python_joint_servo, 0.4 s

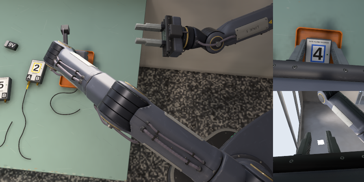R joints 24 92 65 98 124 26 129, 554 162 272, 51 83 23, -84 54 -8, 32. L joints 17 72 -4 39 8 50 116, 718 328 32, 33 -26 -91, -62 -79 0, 54. Torso joints 536. Camera 198 406 975, 29 -19 -94, -55 -83 0
right.servo_j([0.419, 1.603, 1.133, 1.713, 2.169, 0.450, 2.245])
right.gripper.move(0.032)
left.servo_j([0.305, 1.252, -0.073, 0.678, 0.148, 0.870, 2.027])
left.gripper.move(0.054)
torso.move(0.536)

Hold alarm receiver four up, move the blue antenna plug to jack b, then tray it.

right.servo_j([0.419, 1.604, 1.133, 1.712, 2.169, 0.450, 2.246])
left.servo_j([0.311, 1.274, -0.072, 0.661, 0.149, 0.865, 2.021])
left.gripper.move(0.044)
